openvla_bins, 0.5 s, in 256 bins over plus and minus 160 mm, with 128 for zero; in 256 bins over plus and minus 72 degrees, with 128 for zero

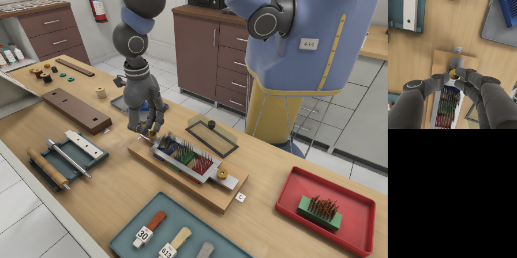R -137 -4 649, 1 74 67, 49 -59 64, 10, tips 0 -16 177, 15 16 178, -15 16 178. Base. Camera 512, -1 -75 -66

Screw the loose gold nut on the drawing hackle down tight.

133 128 128 126 55 63 16 128 128 128 128 128 128 128 128 128 128 128 128
